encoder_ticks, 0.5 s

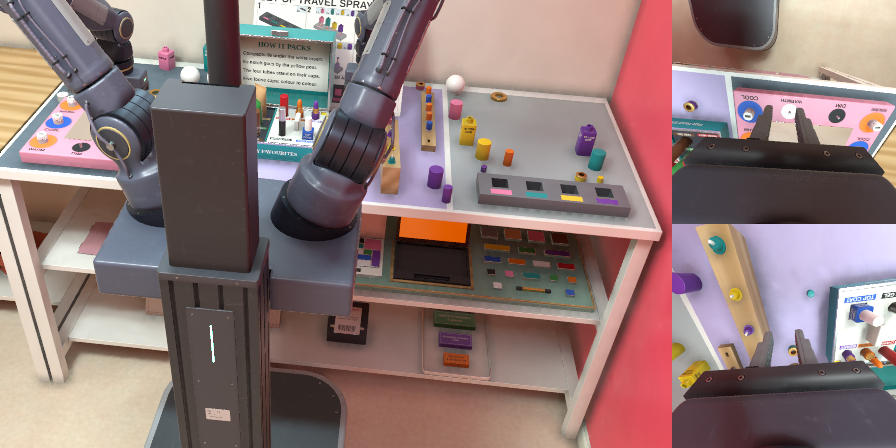R joints 3 34 5 101 -30 50 24, 473 -220 903, 1 0 -100, 5 100 0, 31. L joints 76 14 67 128 -44 51 19, 311 309 927, 0 0 -100, -1 100 0, 32. Torso joints 514. Base. Camera -1074 -245 1749, 79 4 -61, 9 -100 5
2088,2430,2107,3193,1702,2616,2322,31,2916,2208,2807,3507,1553,2629,2269,32,514,0,0,2048

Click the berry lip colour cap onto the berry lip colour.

2293,2259,2061,3348,1723,2543,2097,31,2914,2208,2807,3507,1552,2630,2270,32,514,0,0,2048
